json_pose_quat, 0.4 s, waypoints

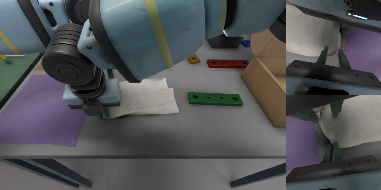R 436 109 15, 14 1 -99, 8 -100 0, 8. L 521 116 38, -8 -1 -100, -8 100 0, 34. Base. Head 0 50. Camera 220 0 347, 64 0 -77, 0 -100 0
{"right": {"position": [0.436, 0.109, 0.015], "rotation": [0.003, -0.997, -0.040, -0.071], "gripper": 0.008}, "left": {"position": [0.521, 0.116, 0.038], "rotation": [0.038, 0.038, -0.999, 0.003], "gripper": 0.034}, "base": [0.000, 0.000, 0.000], "head": [0.000, 0.872]}

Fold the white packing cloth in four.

{"right": {"position": [0.436, 0.109, 0.013], "rotation": [0.003, -0.997, -0.041, -0.070]}, "left": {"position": [0.521, 0.115, 0.014], "rotation": [0.025, 0.038, -0.999, -0.001]}}
